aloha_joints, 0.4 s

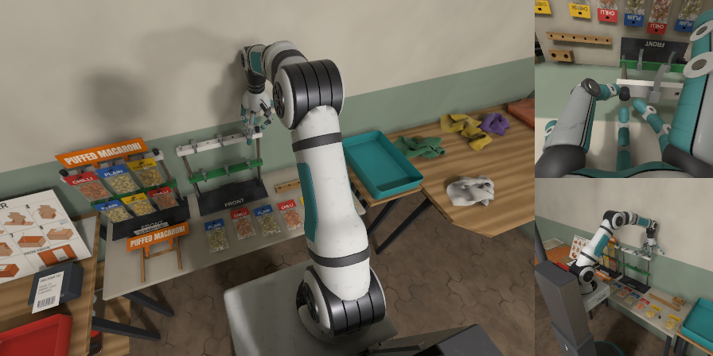R joints 4 41 72 0 67 -44, 711 -44 403, 0 0 -100, 77 64 0, 30, tips 0 -23 147, 112 -36 129, 13 19 147, -13 18 146, -112 -37 129. Torso joints 788. Base. Camera 14 162 1007, 57 -20 -79, -33 -94 0
[0.070, 0.714, 1.253, 0.002, 1.168, -0.769, 0.19, 0.000, -0.023, 0.147, 0.112, -0.036, 0.129, 0.013, 0.019, 0.147, -0.013, 0.018, 0.146, -0.112, -0.037, 0.129, 0.788, 0.000, 0.000, 0.000]

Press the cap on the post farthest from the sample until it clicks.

[0.071, 0.704, 1.247, 0.002, 1.184, -0.770, 0.18, 0.000, -0.022, 0.147, 0.112, -0.036, 0.129, 0.013, 0.018, 0.147, -0.014, 0.019, 0.147, -0.113, -0.037, 0.129, 0.788, 0.000, 0.000, 0.000]
